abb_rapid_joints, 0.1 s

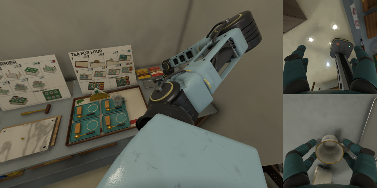R joints 47 127 -98 106 108 -44 21, 137 -605 848, 0 0 -100, 62 -79 0, 63, tips 19 -40 131, 19 39 131, -19 40 131, -19 -39 131. L joints 58 88 -44 130 -82 101 -35, 346 330 1032, 0 0 -100, 22 -98 0, 112, tips 19 66 131, 19 -66 131, -19 -66 131, -19 66 131. Torso joints 701. Base. Head -67 49. Camera 82 -73 1398, 26 -60 -75, -92 -40 0
T_ROB_R: MoveAbsJ [47.2,126.8,-97.6,106.1,108.4,-43.7,21.4], vmax, fine, tool0;
T_ROB_R: g_MoveTo 62.9;
T_ROB_R: Set_thumb [19.0,-39.6,130.7];
T_ROB_R: Set_index [18.6,39.5,131.0];
T_ROB_R: Set_middle [-18.6,40.1,130.9];
T_ROB_R: Set_ring [-18.6,-39.4,131.0];
T_ROB_L: MoveAbsJ [57.7,88.2,-44.2,129.8,-82.0,100.7,-35.3], vmax, fine, tool0;
T_ROB_L: g_MoveTo 111.7;
T_ROB_L: Set_thumb [18.6,66.1,131.0];
T_ROB_L: Set_index [18.6,-66.1,131.0];
T_ROB_L: Set_middle [-18.6,-66.1,131.0];
T_ROB_L: Set_ring [-18.6,66.1,131.0];
Set_torso [700.6];
Set_base [0.0,0.0,0.0];
Set_head [-66.6,48.8];

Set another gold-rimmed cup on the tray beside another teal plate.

T_ROB_R: MoveAbsJ [46.9,125.9,-98.3,105.8,107.8,-42.5,22.1], vmax, fine, tool0;
T_ROB_R: g_MoveTo 63.3;
T_ROB_R: Set_thumb [19.0,-40.5,130.6];
T_ROB_R: Set_index [18.6,39.8,131.0];
T_ROB_R: Set_middle [-18.6,40.3,130.8];
T_ROB_R: Set_ring [-18.6,-39.7,131.0];
